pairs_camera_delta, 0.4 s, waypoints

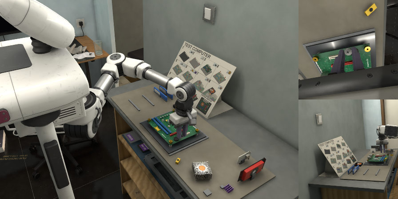R 143 155 1135, 1 83 55, -86 29 -43, 18. Base. Camera 827, 0 -84 -55

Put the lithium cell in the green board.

position x=-20 y=+3 z=+12 rotation rx=-0.1 ry=-0.2 rz=+0.3 grip=-5 | base forward=+0 left=+0 turn_left=+0.0
